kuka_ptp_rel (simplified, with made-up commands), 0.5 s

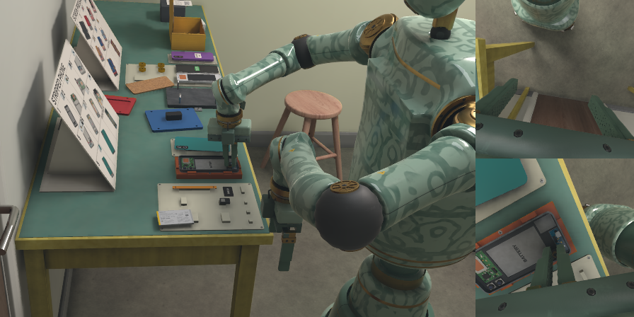R joints 45 60 -60 107 100 -105 -2, 384 -327 38, -10 -1 -99, -97 21 10, 8. L joints 91 37 -106 127 103 -93 121, 335 126 118, 0 1 -100, 0 100 1, 110. Torso joints 368. Base. Camera 581 1031 859, -14 -85 -51, -99 10 9

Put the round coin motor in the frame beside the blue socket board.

R: PTP_REL {A1 -0.23, A2 -0.22, A3 -0.10, A4 -0.24, A5 -0.64, A6 0.26, A7 -0.11}
R: GRIP(6.0)
